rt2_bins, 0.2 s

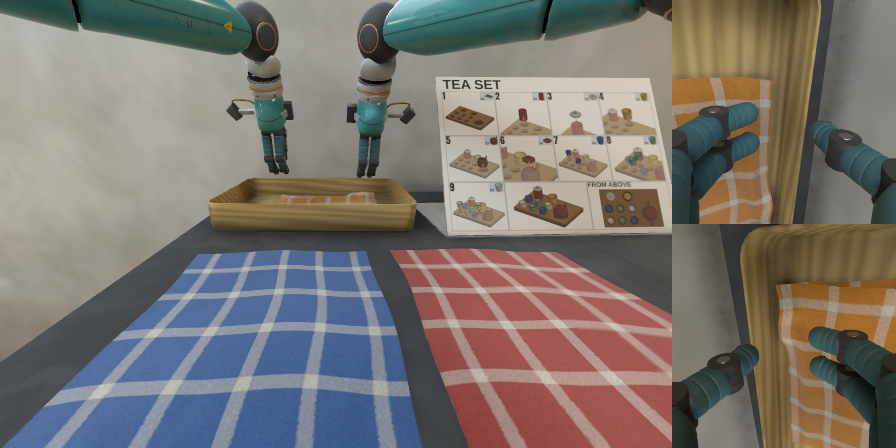R 726 -66 898, 46 1 -89, -89 0 -46, 34, tips 0 -26 146, 12 25 146, -12 26 147. L 737 128 904, 46 0 -89, 89 1 46, 35, tips 0 27 145, 12 -26 147, -12 -25 146. Base. Head 0 23. Camera 192 0 974, 92 0 -39, 0 -100 0

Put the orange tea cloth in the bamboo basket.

0 127 129 130 128 128 128 186 128 128 128 128 128 128 128 128 128 127 128 130 128 128 128 184 128 128 128 128 128 128 128 128 128 128 128 128 128 128
